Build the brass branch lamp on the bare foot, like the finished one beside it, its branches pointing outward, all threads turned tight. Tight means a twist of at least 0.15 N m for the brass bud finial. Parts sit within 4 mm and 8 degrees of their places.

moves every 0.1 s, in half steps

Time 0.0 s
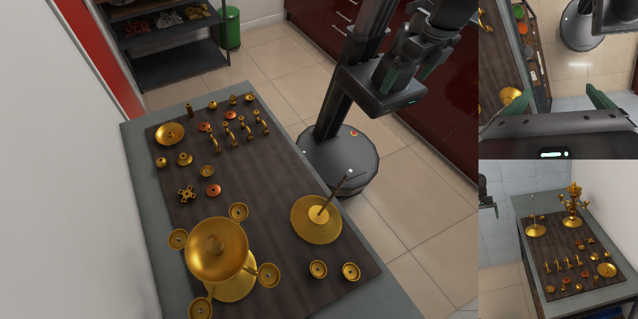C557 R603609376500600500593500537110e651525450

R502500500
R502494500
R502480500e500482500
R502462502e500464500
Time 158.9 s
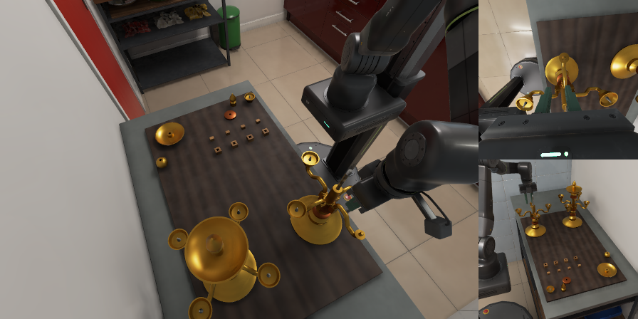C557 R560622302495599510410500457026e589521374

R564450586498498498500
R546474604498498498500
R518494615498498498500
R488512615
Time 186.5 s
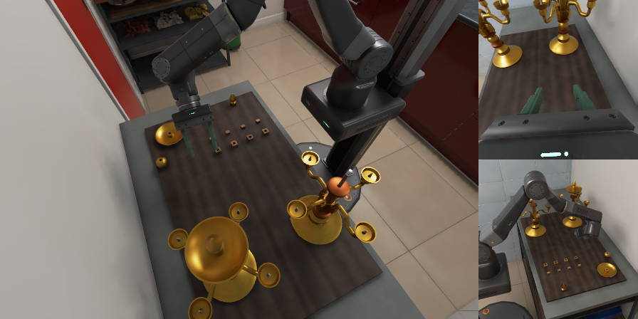C557 R466644349524567430405500468060e521542401

R392540543500518500500
R392540543500520500500
R392540543500520502500
R396538542500518502500
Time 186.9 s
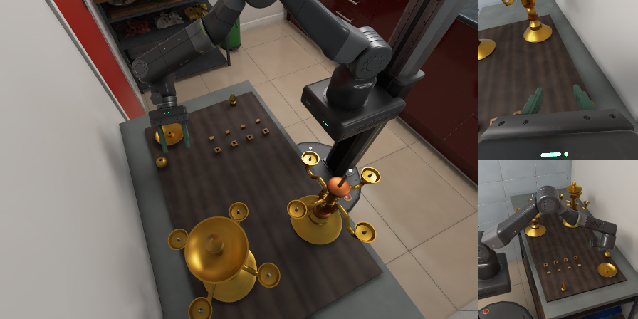C557 R441653359514567427402500481060e507556406

R405536539500516502500
R428526528500514502500
R454516517500510502500
R479506508
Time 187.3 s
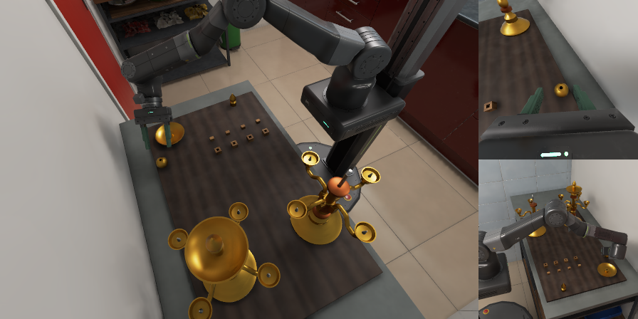C557 R424660366507566426400500491060e499569410

R496500502
hold
hold
hold
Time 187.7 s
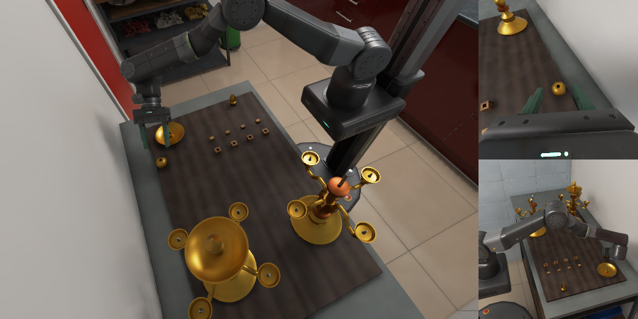C557 R423660367506567426400500491060e499569410

hold
R502496496
hold
hold
R502498498
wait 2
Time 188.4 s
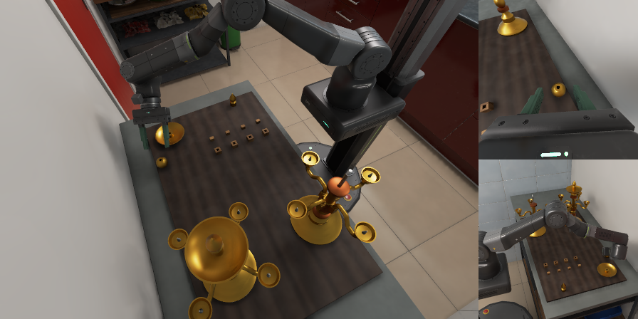C557 R423660366506567426400500491060e499569410

R505522489
R507544477
R506552470
R505546474
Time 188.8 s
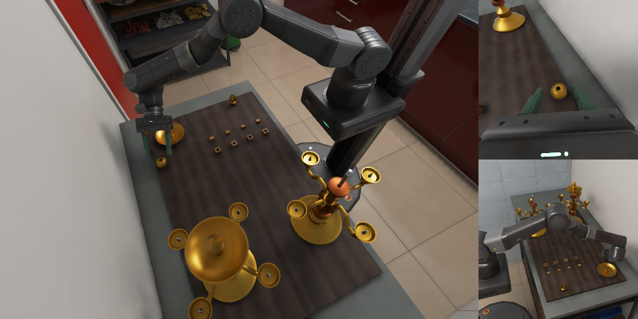C557 R424667362506567426400500491060e497574408

R507538479
R504528484
R503516492
hold
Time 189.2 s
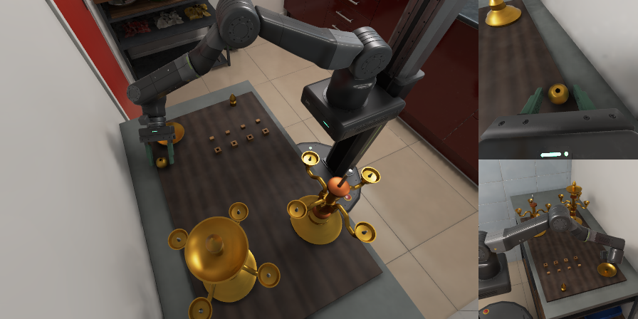C557 R424674358506567426400500491060e496578405

hold
R502498500500500500460
R502498500500500500460
R502498500500500500460
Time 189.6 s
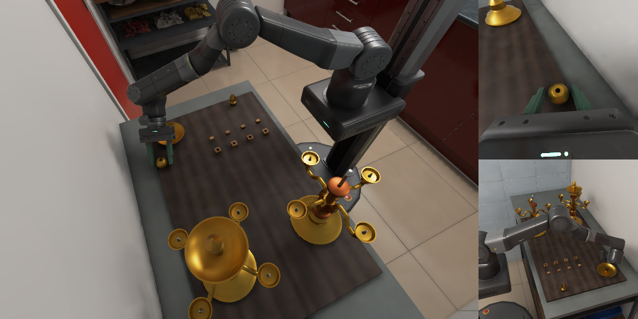C557 R424674358506566426400500491042e496578406

R502498500500500500460
R502498498500500500490
R502498498500500500490
R502498500500500500490
R502498500
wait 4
R510472497
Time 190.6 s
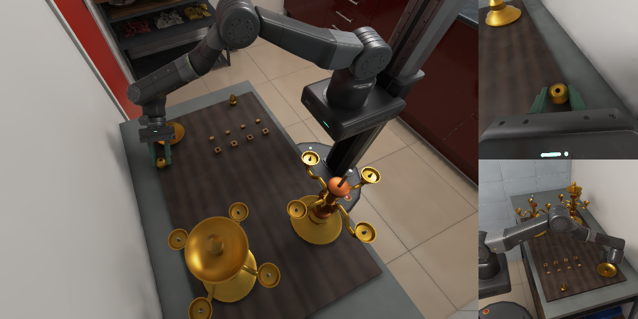C557 R425674358507566426400500491039e496578405

R523444493
R553428482502496500500
R584428472500492500500
R601430466500492500500
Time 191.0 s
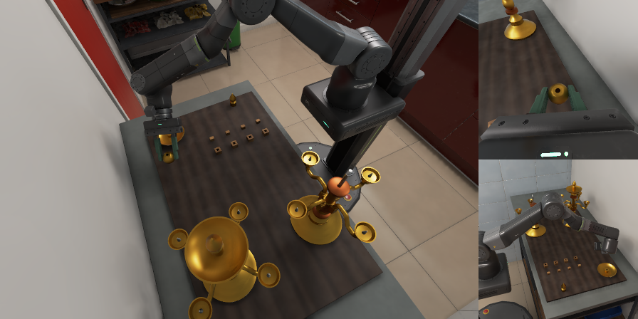C557 R438659354509567426401500488039e504562404

R607436465500492500500
R609438463500490500500
R609436463500490498500
R609436465500492498500
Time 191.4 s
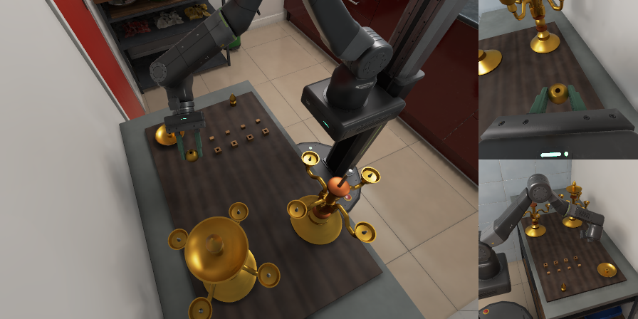C557 R461645346513567427402500482039e519543400

R607438465500492500500
R607438465500490500500
R607436463500490500500
R609436463498492500500
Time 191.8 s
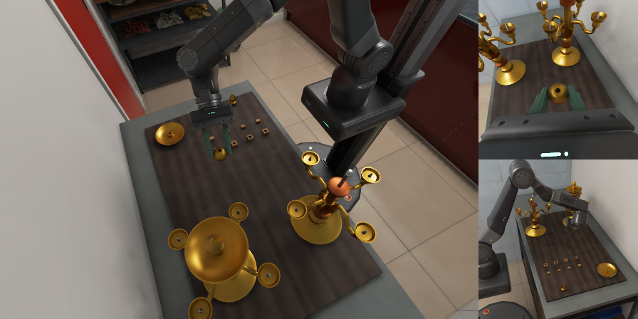C557 R485632338517567428403499476039e538529399

R609438465498492498500
R607438467500490498500
R607438467500490500500
R607436465500492500500
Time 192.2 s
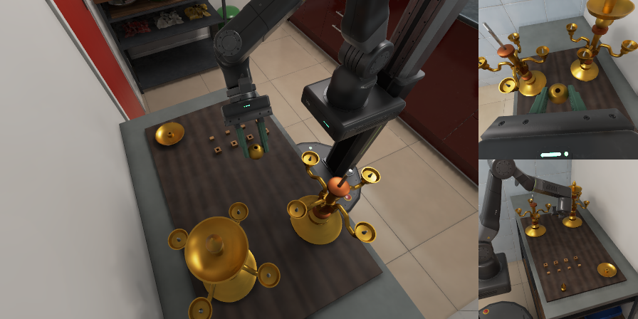C557 R509619330522567429405500470039e557518401

R607436465500492500500
R607438467500492500500
R607438467498492498500
R605438468498492498500
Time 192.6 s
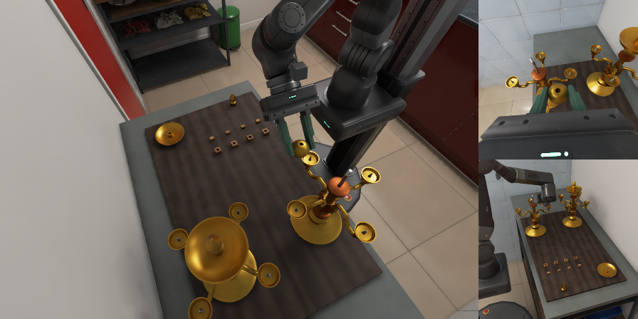C557 R532605322526567430407500465039e577511407

R598444470500492500500
R575456477500494500500
R550470486500494500500
R523484493
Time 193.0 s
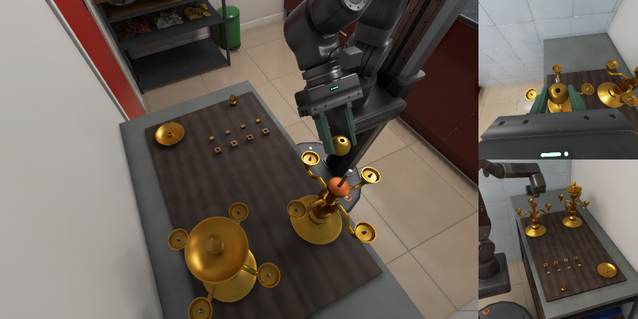C557 R547597317529567432408500460039e587509413

R506494499
hold
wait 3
R500500502
R498500504
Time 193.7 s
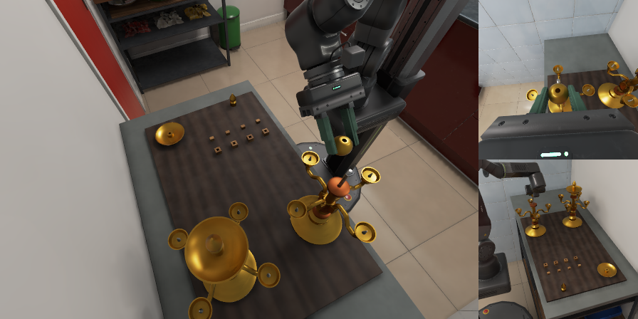C557 R547597317529567432408500460039e588509414

hold
hold
hold
R508500483
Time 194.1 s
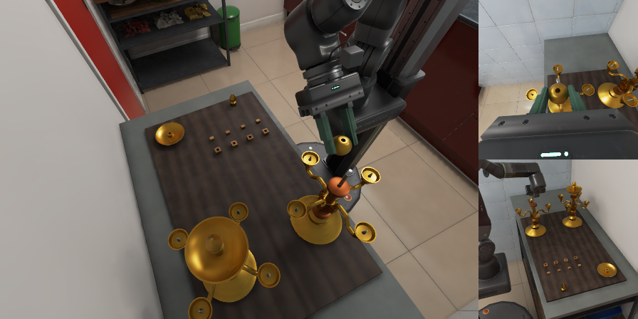C557 R547597317529567432408500460039e588509414

R516500464
R521500458
R519502462498500500500
R511508475
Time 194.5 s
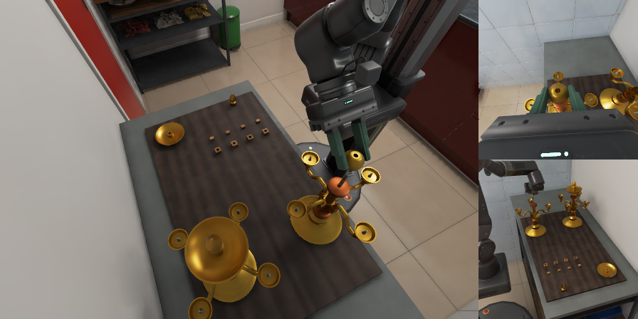C557 R551598308530567432408500460039e586510410

R505516489
R502520498
R502520500
R500518502
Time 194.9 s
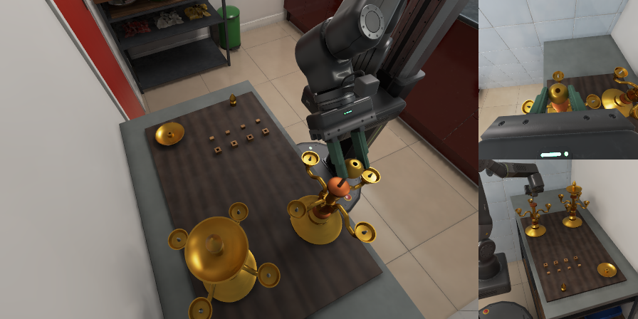C557 R551602307530567432408500460039e585510407

R500514502
R500508502
hold
hold
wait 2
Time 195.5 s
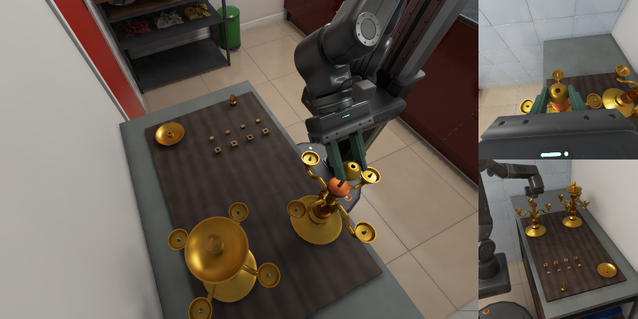C557 R551604307530567432408500460039e584511406

hold
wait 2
R502516502
R502538502
R500546502
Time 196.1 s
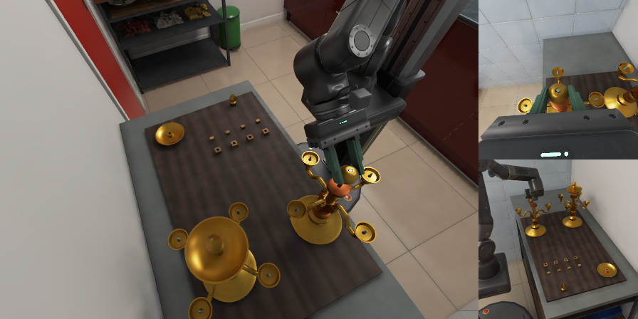C557 R551610307530567432408500460039e583511404

R500544502
R500536502
R500526502500500500517
hold
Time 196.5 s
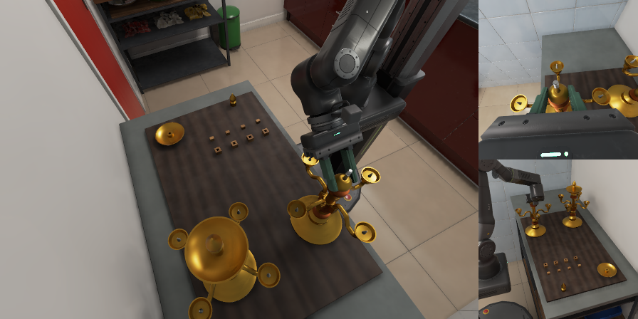C557 R551617307530567432408500460039e579513399

R502502502
hold
hold
hold
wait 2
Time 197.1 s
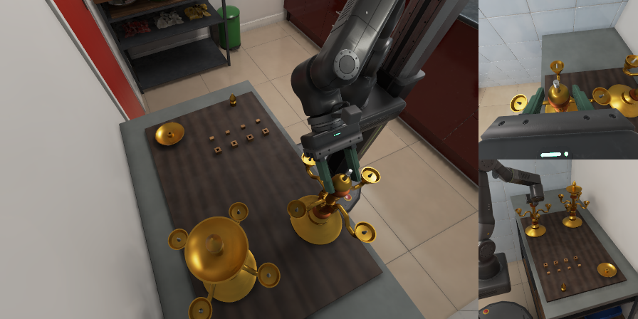C557 R551617307530567432408500460056e579513399

R491490527
R476486551
R454494567500502500500
R433508570500502500488
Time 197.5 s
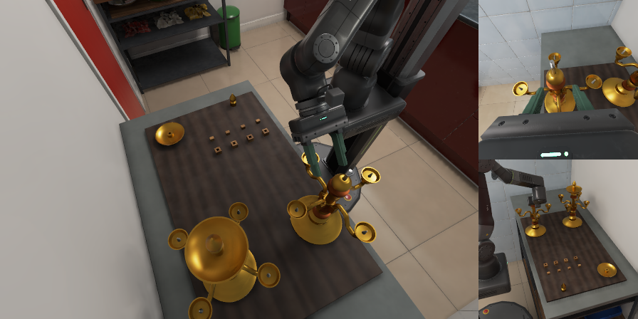C557 R544616318529567431408500461056e579512403

R415522570500504500500
R403532569
R399536568500504500500
R399538568500506500500
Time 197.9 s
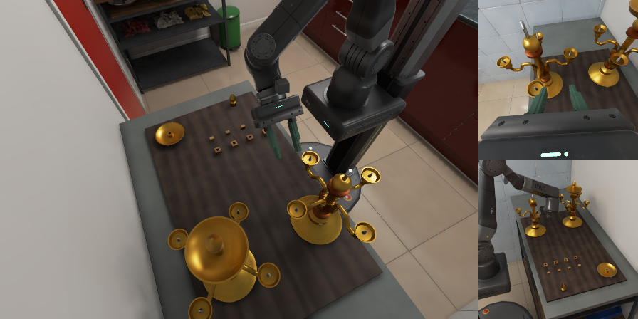C557 R522623333527566430407500464044e567514403

R399536566
R401536567502504500500
R401536567502506500500
R401536569
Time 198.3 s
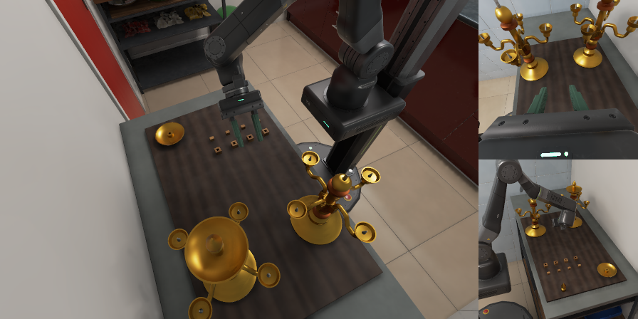C557 R500631348525567430406501467044e549521404

R401536569500504502500
R403536567500506502500
R403536567
R403536567500504500500
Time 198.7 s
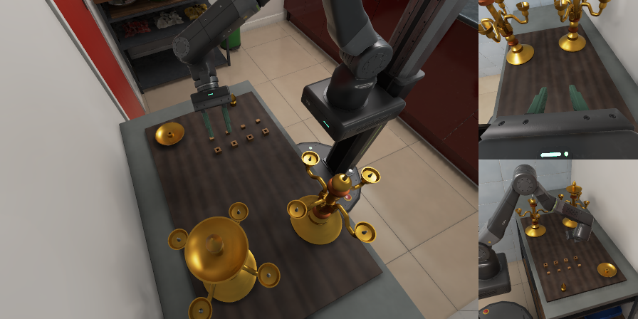C557 R478639363523566429405500469044e532531408

R401536567500506500500
R401536567
R403536567502504502500
R403536565502506502500
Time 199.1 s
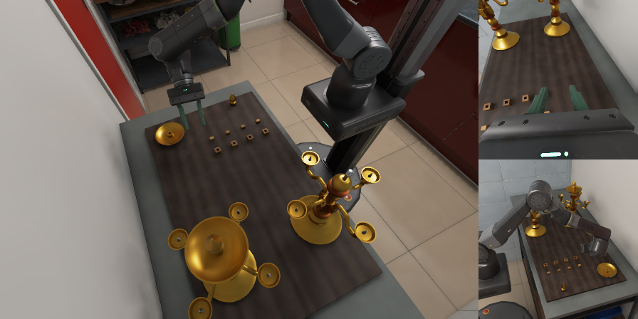C557 R455647378521567428404500473044e516544415

R402536565500506500500
R402536565500504500500
R406534563500504502500
R412532560500506502500
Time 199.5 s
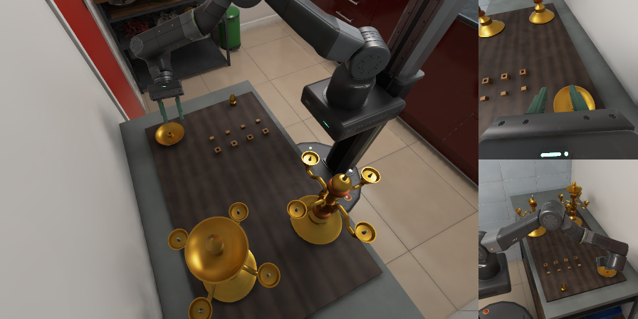C557 R434655393518567428403500476044e502562423

R432524546
R456516529
R478506513
hold
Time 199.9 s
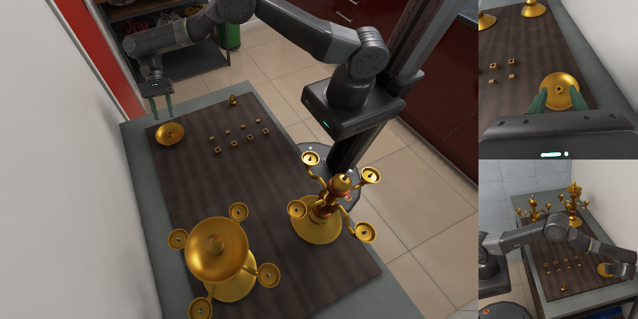C557 R425659399517567427403500477044e496574427

hold
hold
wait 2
R504498497
R505498495
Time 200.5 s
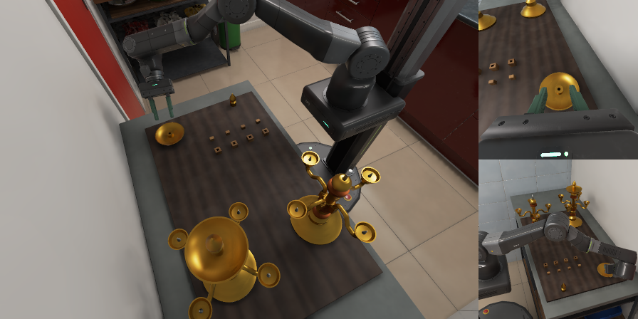C557 R425659398517567427403500477044e496574427

hold
hold
hold
R506520487
R509542475
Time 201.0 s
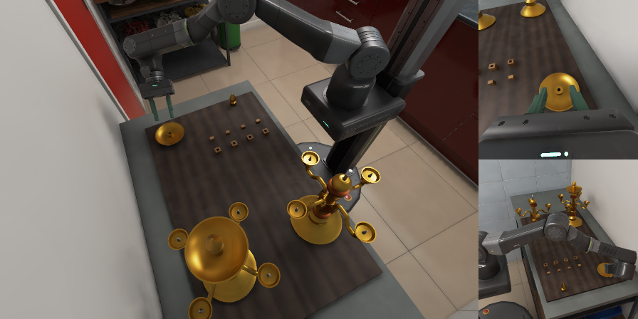C557 R425660397517567427403500477044e496574426

R510550471
R507546475
R506538481
R506528485
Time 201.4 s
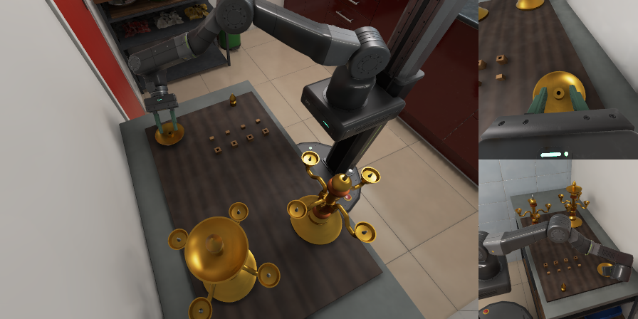C557 R426671392517567427403500477044e494579423

R505514491
hold
hold
R502498500500502500460
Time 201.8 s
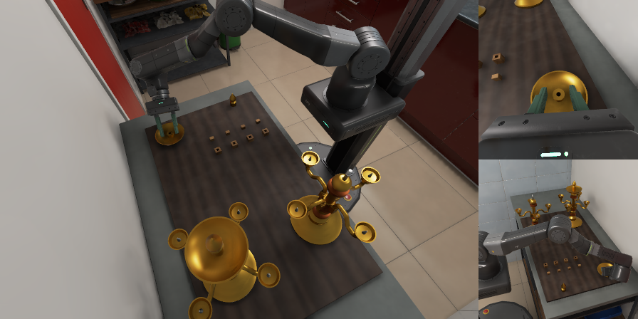C557 R427673391517567427403500477044e494580423

R502498498500502500460
R502498498500500500460
R502498498500500500466
hold
hold
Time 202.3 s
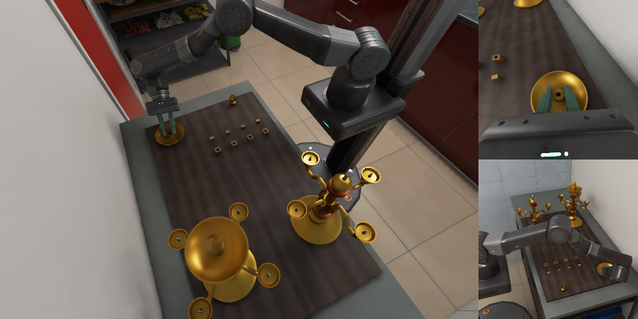C557 R427673391517566427402500478024e494580423

hold
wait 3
R508474497
R519450490500498500500
R543430475
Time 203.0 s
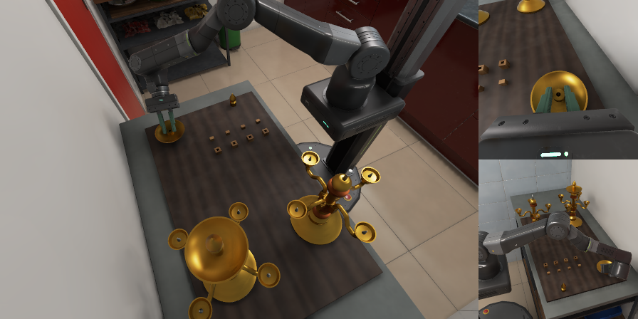C557 R429667389517567427403500477024e496575422

R571428462500496500500
R586430454
R593436451500496500500
R595440449500494500500
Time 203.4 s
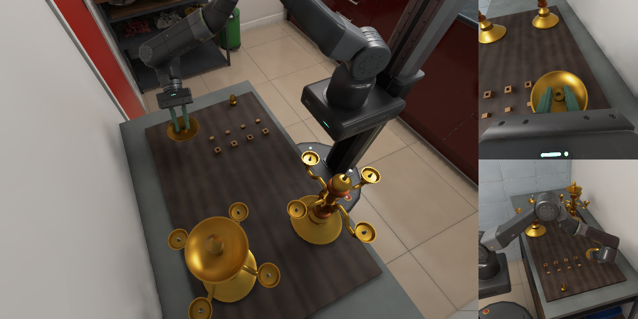C557 R448653379519567428403500475024e507554417

R595440449500494500500
R595440449500496500500
R595440449500496500500
R595440449498494500500
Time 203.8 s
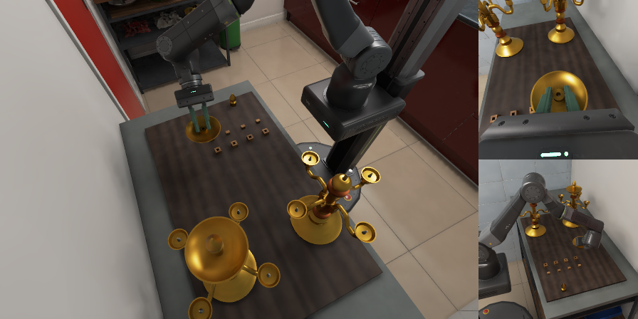C557 R469640368521567429404500472024e523537411

R595440449498494500500
R595440449500496498500
R593440449500496498500
R593440449500494500500
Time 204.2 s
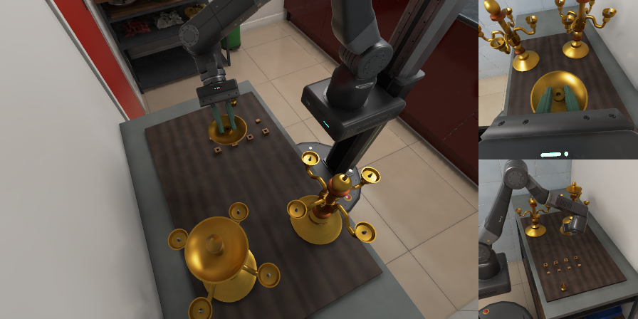C557 R489628356524567430405500468024e541525408

R593440451
R595440451498496500500
R595440451498494500500
R593440451
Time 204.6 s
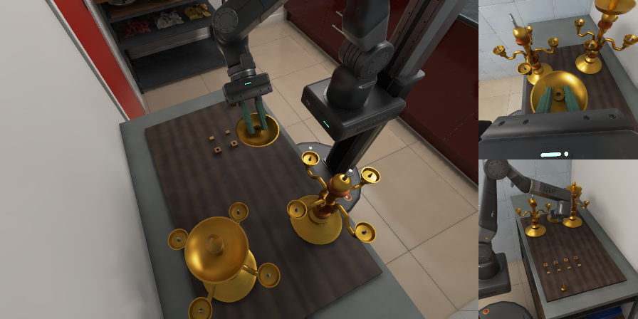C557 R510615345526567430406500465024e561515407

R593440451500496500500
R593440451500496500500
R593442451498494498500
R590444453
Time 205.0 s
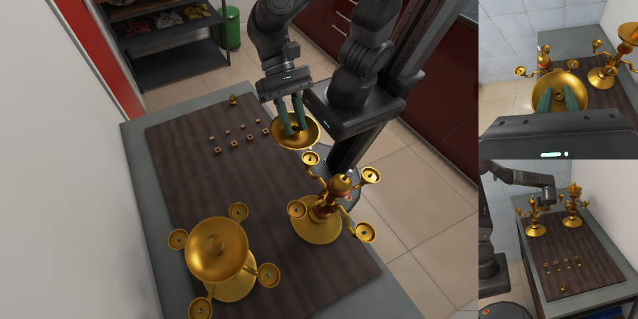C557 R530603334528567431407500462024e579510412

R582446456498496500500
R564456468
R543470479500498500500
R519484490
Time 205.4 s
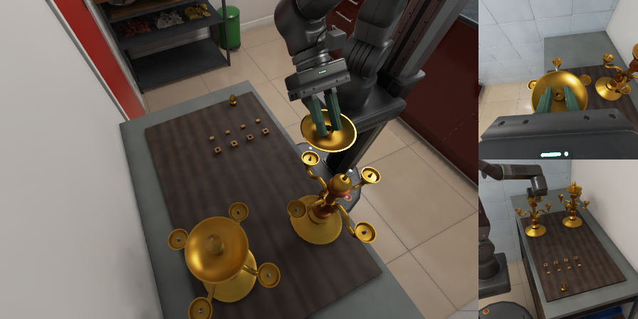C557 R543595327529567432408500461024e589509417

hold
hold
hold
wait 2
R500498504
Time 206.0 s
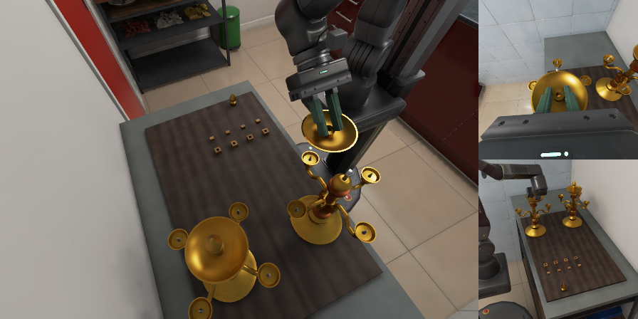C557 R543595327529567432408500461024e590509417

hold
R500498504
hold
hold
hold
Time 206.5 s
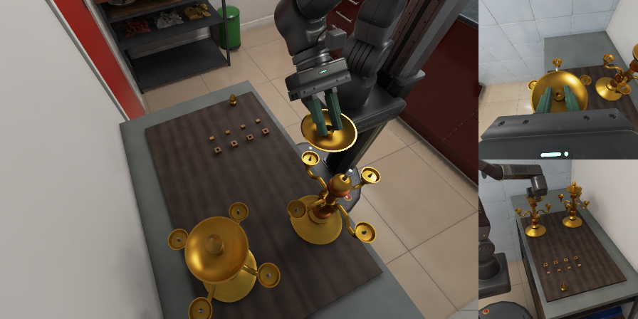C557 R543596327529567432408500461024e589509417

R510498481
R519498460
R525498447
R525496443
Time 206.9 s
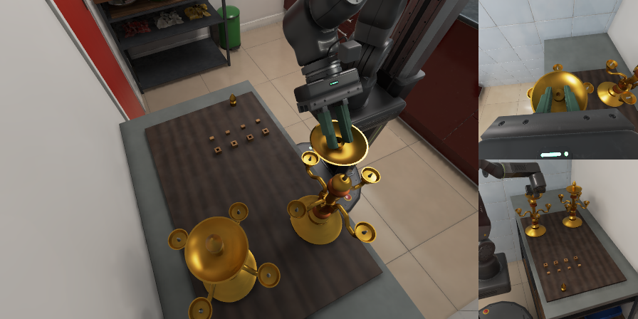C557 R547596318529567432408500461024e588509415

R525496443
R524498449
R516506466
R510512483
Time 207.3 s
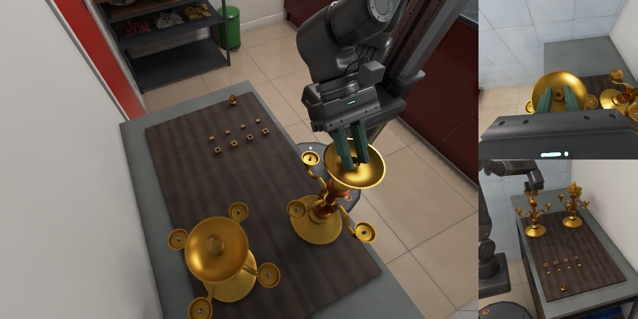C557 R551597307529567432408500461024e587510410

R504518497
R500520502
R500520504
R500514502
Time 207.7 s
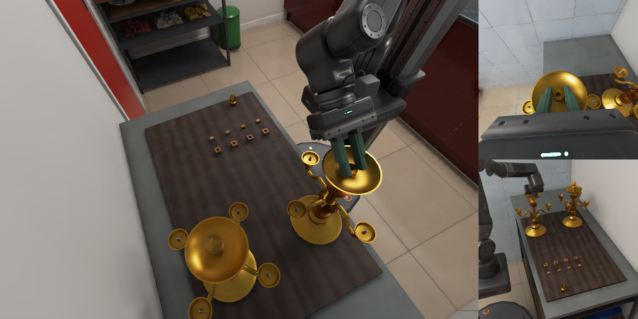C557 R551602307529567432408500461024e585510407

R500506502
hold
hold
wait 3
R502496504
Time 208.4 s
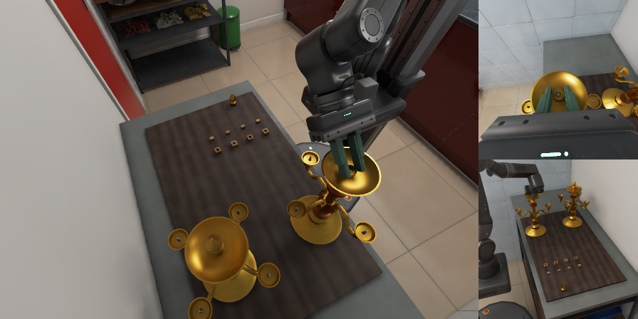C557 R551603307529567432408500461024e585510406

hold
hold
hold
R500506504
R500516504
